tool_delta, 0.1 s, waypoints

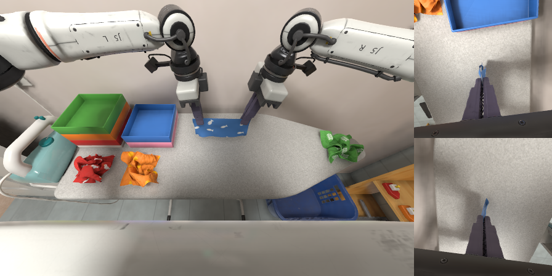R 129 352 322, -19 98 1, 0 1 -100, 3. L -24 351 321, 13 99 0, 1 0 100, 3. Base. Head 0 55. Camera 1345, 0 82 57, 100 0 0

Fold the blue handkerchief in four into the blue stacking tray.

R499500500500500500497 L501500500500500501503 B500500500 E500500
